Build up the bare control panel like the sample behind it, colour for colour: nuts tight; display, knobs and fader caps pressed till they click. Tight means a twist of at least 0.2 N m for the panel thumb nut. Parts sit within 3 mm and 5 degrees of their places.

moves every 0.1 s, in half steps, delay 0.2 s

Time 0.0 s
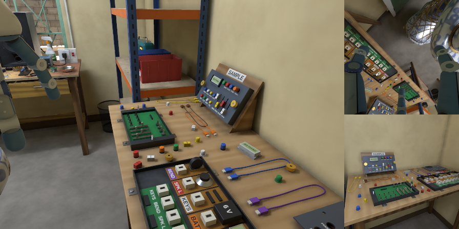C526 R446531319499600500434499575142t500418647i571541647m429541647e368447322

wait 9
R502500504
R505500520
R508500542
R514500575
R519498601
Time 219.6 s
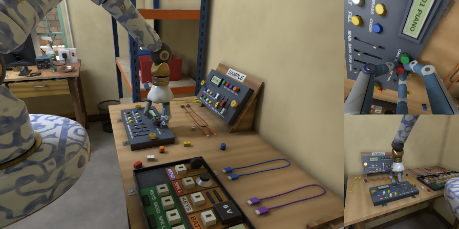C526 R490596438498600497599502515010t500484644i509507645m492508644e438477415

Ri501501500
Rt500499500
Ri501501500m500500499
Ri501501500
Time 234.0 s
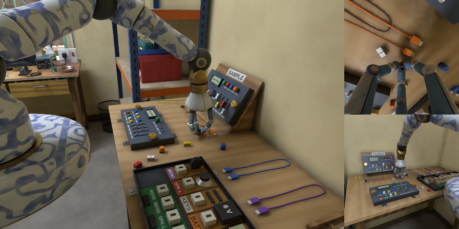C526 R525598430508600500533498406011t500488646i512507646m488506646e452495418

R472502501496484447500
R473506499496486447500
R475508494494486448500e524442461
R479508492492488449500e552468464
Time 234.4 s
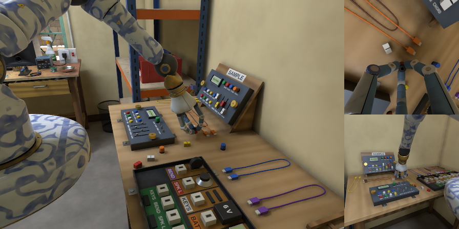C526 R520598430545589503541482410011t500488646i513507646m488506646e435486421

R486510504495486450500
R492508506498490466500
R497502503i486491492m512495494
R502500499501500497500
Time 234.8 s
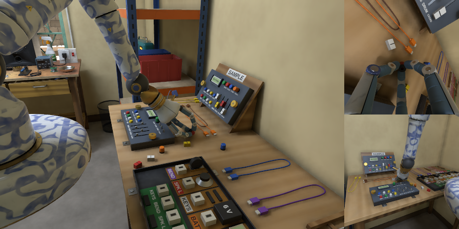C526 R517599430573568505540463416011t500488646i513507646m488506646e441481416

hold
R500498500
R504488494500498500500
R510478487501494497500
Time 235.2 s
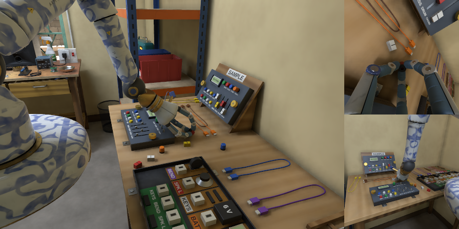C526 R517599430575566505539463416011t500488646i513507647m489507646e440483417

R526482471500490496500
R543492454500488496500
R550500449500488496500
R546508451502488495500
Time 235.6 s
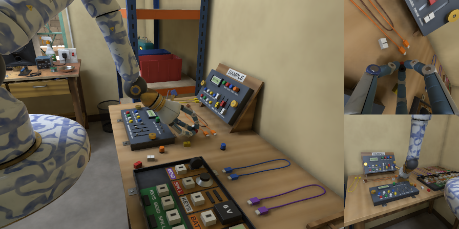C526 R521596425576564510543462418011t500488646i513507647m489507646e444480414

R529518467503490497500
R512528484501494497500
R504520494
hold
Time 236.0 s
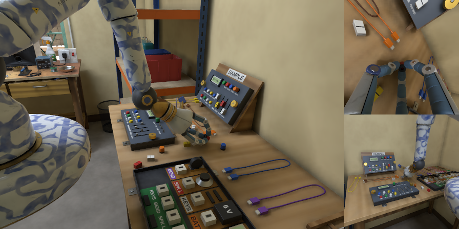C526 R529599417577562516548461421011t500488646i513507647m489507646e456481408

R500500500
hold
Ri485493491
hold
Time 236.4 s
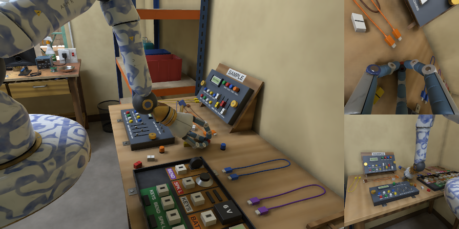C526 R529601417577561517548461422011t500488646i513507647m489507646e458484408

hold
R500502500
R500504500
R500504500
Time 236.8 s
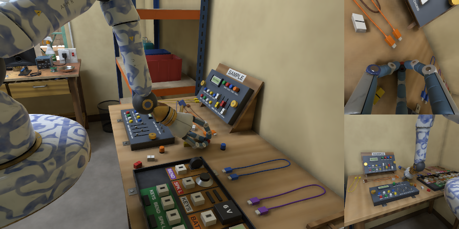C526 R529601417577561516548461422011t500488646i512507646m489507646e458484408

R500502500
R500502500
R500504500
R500500500
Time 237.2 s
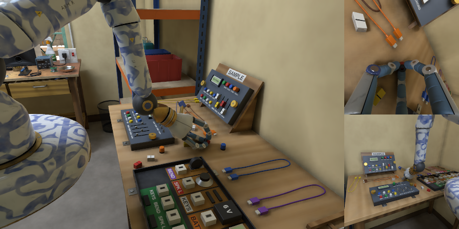C526 R529602417577561516548461422011t500488646i512507646m489507646e458485408

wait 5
Rt501508496m511495494
Rt500504498i493496496m505497497
Rt500499500i500500501m500500501
Ri501500500m499500500
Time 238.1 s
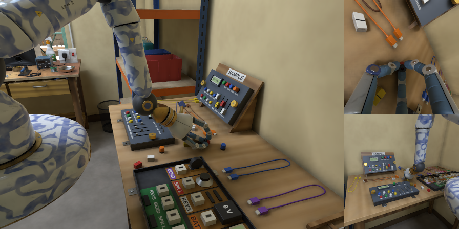C526 R529602417577561516548461422011t500488645i513507646m489507646e458485408

Rt500498500i501501500m498501500
Rt500498500i501501499
hold
R499500498t500498500m498501500
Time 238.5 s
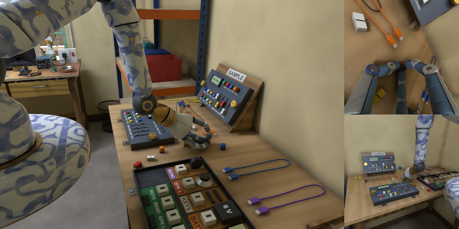C526 R529602417577561516548461422014t500487646i515508647m488508646e458485408

Rm498500500
Rt500493501i503502500m493503500
R500498500i501500500m495502501
Rt500488502i505503500m490504501
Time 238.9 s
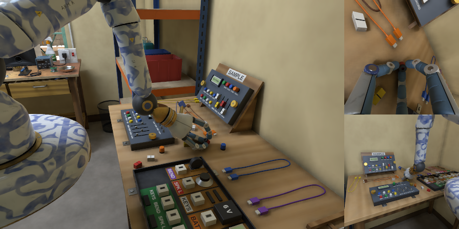C526 R529602417577561516548461422016t500486645i516509646m487509646e459485408

R500496500t500488502i503502500m491504501
R500496500t500485502i506503500m488505501
R501496502t500485501i505503500m489505501
R501496502t500486501i506503500m489505500
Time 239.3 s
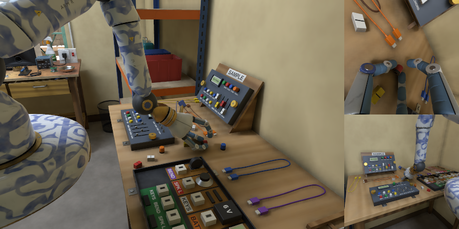C526 R529601417577561516548461421029t500478646i519511646m480512646e458484408

R500496500t500485501i506504500m488505500
R502490499498500510500i505503500
R504482500495500522500
R506480499490498537500t500503500i496498499m504498500
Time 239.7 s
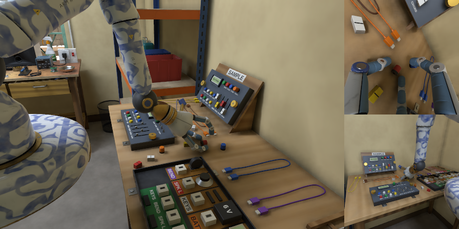C526 R529599417577561517548461421051t500465646i526515646m469518646e458483408

R508480499487498554500t500513498i490494497m514493498
R508482499486500566500t500502500i501501500m502500500
R509482500485500570500t500503500m502499500
R509484500485500570500t500501501m499501501
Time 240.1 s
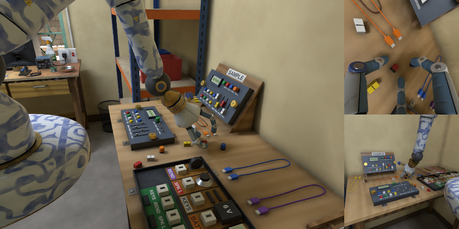C526 R530596417558581512558470424051t500463646i524514646m469517646e458473399

R509486500485500568500
R506488499490500551500
R503494497495500524500
hold
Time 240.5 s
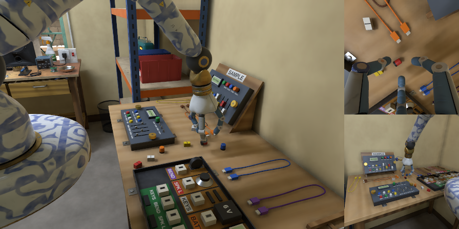C526 R530594417510599502567494426051t500466647i528517646m471517646e466477395

hold
hold
hold
R498510501500498500500t500504500i498498500m503499500
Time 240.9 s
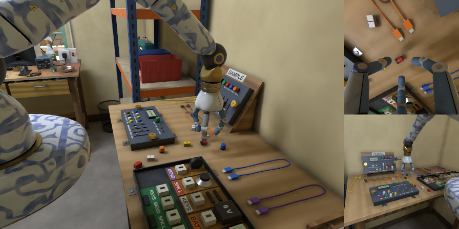C526 R530593416500600500567500426050t500467647i528517646m471517646e469480395

R496522500500494500500t500505500i493496500m507496500
R496530500500492500500t500505500i492495500m508495500
R494532501500494500500t500505500i496498500m504497500
R496530500t500505500i497498500m504498500
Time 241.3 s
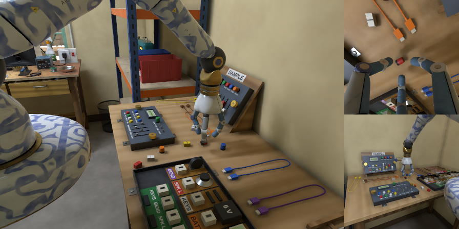C526 R529596416500600500569500428042t500471647i525514646m475515646e470481395

R499524498t500503499i497498499m503499499
R500514500t500505498i492496497m508496497
R500504500t500501500i499500500m501499500
R500500500t500503499i498499499m503498499
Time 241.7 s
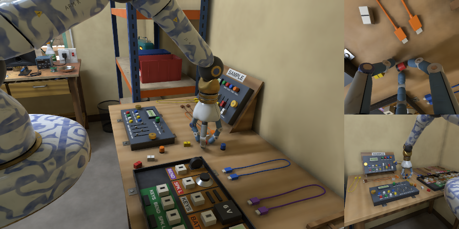C526 R529602416500600500570500429031t500476646i520512646m480512646e472485396

Rt500499501i502501502m498501502
Rt500505501i496497501m504498501
Rt500510501i492495501m508495501
Rt500509500i494496500m506496500
Rt500503498i496498498m504497498
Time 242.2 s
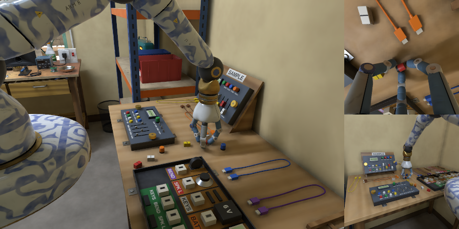C526 R529602416500600500570500429026t500478646i518510646m482510646e472485396

Rt500504496i493496495m508495495
R500500500t500507495i490494494m511493493
R500492500t500506497i493496496m508495495
R500482500t500504498i497498499m505496497
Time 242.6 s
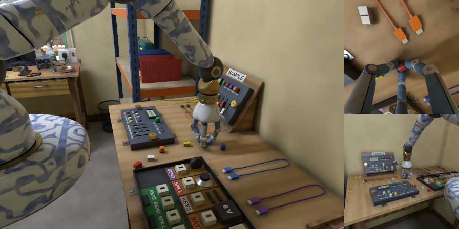C526 R529602416500600500570500429016t500483646i513508646m486508646e472485396

R500472500t500505498i499500500m504495497
R499468498m504494497
R499478498i498499499
hold
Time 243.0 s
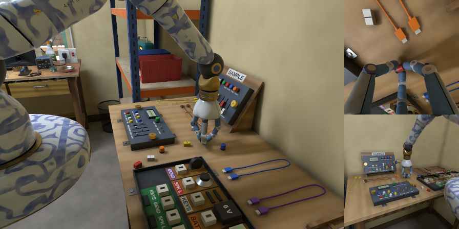C526 R529599416500600500570500429013t500484646i511506645m488508645e471483395

Rm505493497
Rm504493497
R500498500502498499500
R498486505510490493500t500505498i499500499m504494497
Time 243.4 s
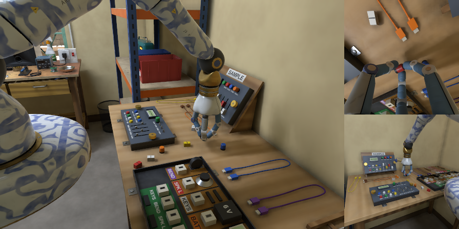C526 R529596416500600500570500429013t500483646i511506645m488508645e470481395

R497474512519482489500
R493476523531472482500
R489488534539464474500t500506497i499499499m505492496
R488496536542462470500t500507497i498498499m506491496
